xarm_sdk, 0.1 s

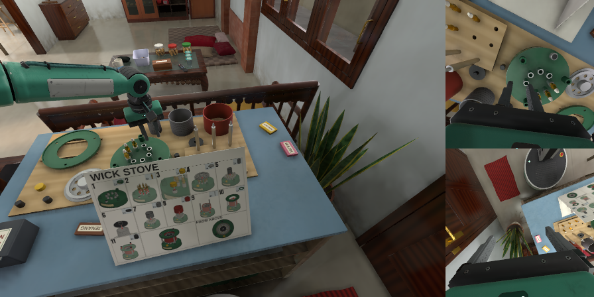R 390 -426 543, 0 0 -100, 0 100 0, 110. L 665 254 179, 1 0 -100, -43 90 0, 31. Base. Head 0 47. Camera 135 -1 678, 68 0 -73, 0 -100 0
right.set_servo_cartesian([389.6, -426.5, 543.3, 180.0, -0.1, -180.0])
right.set_gripper_position(850)
left.set_servo_cartesian([664.6, 253.8, 179.0, -179.8, 0.6, -154.6])
left.set_gripper_position(236)
base.move(0.0, 0.0, 0.0)
head.move(0.0, 46.9)

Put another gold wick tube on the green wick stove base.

right.set_servo_cartesian([389.6, -426.9, 542.9, 180.0, -0.1, -180.0])
left.set_servo_cartesian([650.8, 200.0, 181.2, -179.5, 0.3, -146.6])
head.move(-0.1, 46.9)
